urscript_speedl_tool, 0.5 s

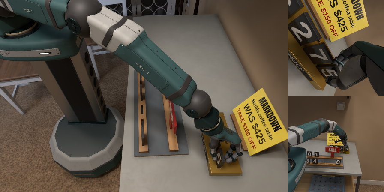R 229 596 231, -4 92 -39, 100 5 1, 24, tips 15 27 124, 21 66 125, 4 66 126. Base. Camera 663, -3 77 64, 100 4 0

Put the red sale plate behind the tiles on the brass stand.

speedl(in_tool([-0.027, -0.032, -0.128, -0.01, 0.01, 0.00]), a=5)
rq_move(190)
set_thumb([0.000, 0.000, 0.000])
set_index([0.000, 0.000, 0.000])
set_middle([0.000, 0.000, 0.000])
set_base([0.000, 0.000, 0.000])
